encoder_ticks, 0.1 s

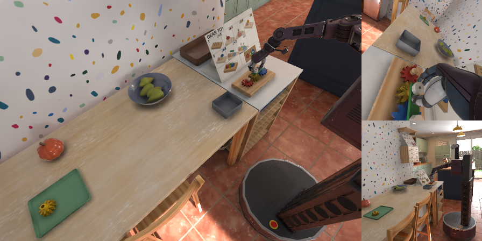R joints 80 43 -99 72 119 -49 -58, 560 -162 100, 0 -1 -100, 31 95 -1, 31, tips 13 17 104, 20 61 105, 5 61 105, -8 34 54, -18 33 49. Torso joints 633. Base. Camera 54 605 809, 54 -25 -81, -55 -83 -11
2957,2539,927,2867,3405,1492,1384,31,13,17,104,20,61,105,5,61,105,-8,34,54,-18,33,49,633,0,0,2048

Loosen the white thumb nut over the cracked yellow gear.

3049,2575,773,3005,3263,1692,1762,31,13,18,105,20,62,105,5,61,105,-8,34,55,-18,33,49,632,0,0,2048
